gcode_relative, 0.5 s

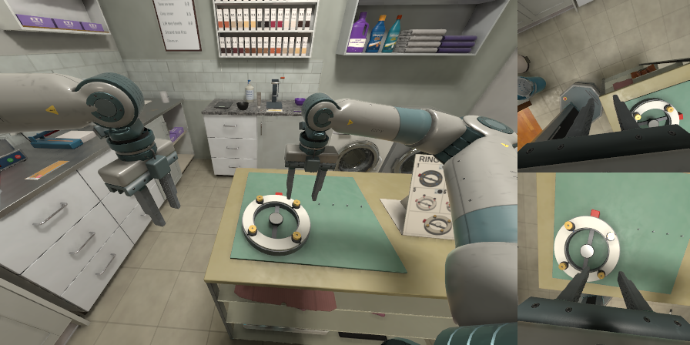R 486 -254 1035, 1 0 -100, -33 -94 -1, 68. L 468 121 1087, 0 0 -100, 86 -52 0, 45. Base. Camera 140 -23 1416, 78 -21 -60, -26 -97 0

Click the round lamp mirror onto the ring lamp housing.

T1 G91 G1 X-20.1 Y-24.6 Z15.0
T2 G91 G1 X0.0 Y-0.4 Z0.0
